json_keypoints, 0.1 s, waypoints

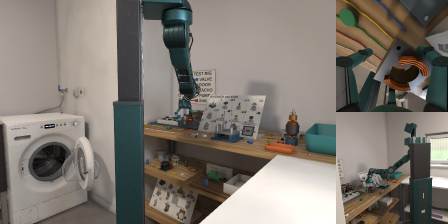R 205 549 81, -2 1 -100, 79 -61 -2, 116, tips 0 -58 153, 61 35 152, -61 35 152. Base. Camera -29 -919 296, 8 99 -10, 100 -8 0
{"arm": {"points": [206.9, 548.3, 200.5, 151.0, 590.8, 81.9, 258.5, 508.0, 79.2], "thumb": [0.0, -58.3, 152.6], "index": [60.7, 35.1, 151.6], "middle": [-60.6, 35.0, 151.6]}, "base": [0.0, 0.0, 0.000]}

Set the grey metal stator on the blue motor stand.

{"arm": {"points": [205.4, 548.5, 231.9, 156.7, 584.9, 112.1, 253.2, 512.2, 111.8], "thumb": [0.0, -58.2, 152.6], "index": [14.6, 9.0, 144.8], "middle": [-15.0, 8.2, 144.7]}}
